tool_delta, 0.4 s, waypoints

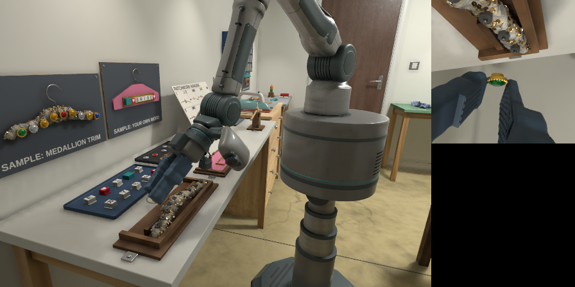R -121 254 475, -54 63 -56, 60 -17 -78, 19. Base. Camera 350, 0 29 96, 100 0 0

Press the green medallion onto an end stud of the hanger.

R505522523496501497481 B500500500
